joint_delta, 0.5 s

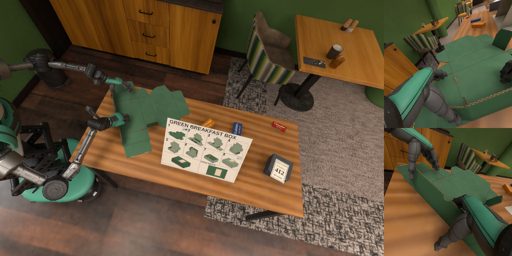R joints 42 45 -32 110 51 -66 33, 556 -146 20, -4 29 -96, 98 20 2, 96, tips 15 -12 123, 21 104 125, 3 111 125, -13 110 121, -28 104 102. L joints 72 28 -61 86 44 -59 50, 655 18 45, 4 -31 -95, -99 13 -8, 96, tips 13 15 122, 21 -106 124, 4 -106 125, -13 -107 122, -28 -104 102. Torso joints 169. Base. Camera 566 -849 1065, 31 38 -87, 86 -51 9

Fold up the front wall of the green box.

R504496496491510491496500t500500500i500501499m501491502r501493502l500500500 L507425491445530506525500t505494502i500500500m500500500r500500500l499500500 B500500500
